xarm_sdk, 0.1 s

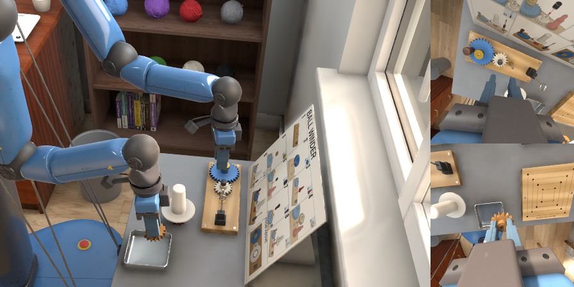R 386 -303 166, 10 -3 -99, 0 -100 3, 21. L 547 -48 148, 1 -1 -100, 12 -99 1, 29. Base. Camera 466 -1114 1124, 4 76 -65, 100 -1 6
right.set_servo_cartesian([385.7, -303.0, 166.4, 178.2, -5.6, 0.3])
right.set_gripper_position(188)
left.set_servo_cartesian([546.6, -48.3, 148.0, 179.6, -0.3, 6.8])
left.set_gripper_position(261)
base.move(0.0, 0.0, 0.0)

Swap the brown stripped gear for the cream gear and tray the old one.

right.set_servo_cartesian([385.6, -303.2, 166.4, 178.2, -5.6, 0.3])
right.set_gripper_position(0)
left.set_servo_cartesian([512.0, -77.5, 156.7, 180.1, 0.2, 6.8])
left.set_gripper_position(523)
base.move(0.0, 0.1, 0.0)
